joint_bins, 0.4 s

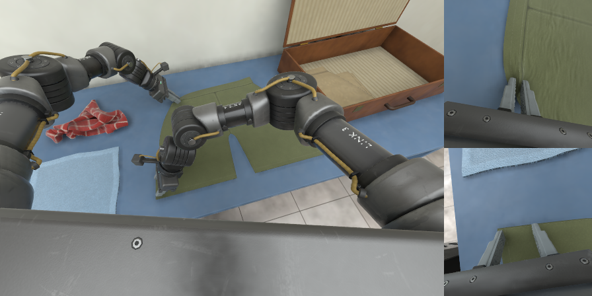R joints 75 -15 -103 93 -51 -13 82, 297 224 26, -16 47 -87, 95 32 0, 49. L joints 79 28 -103 51 -43 28 50, 695 235 18, 19 -55 -82, -95 -32 0, 10. Torso joints 686. Base. Head 3 60. Camera 116 4 605, 50 3 -87, 5 -100 0

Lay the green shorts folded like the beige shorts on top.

127 128 127 127 129 127 127 114 128 129 128 129 128 128 128 13 128 128 128 128 128 128
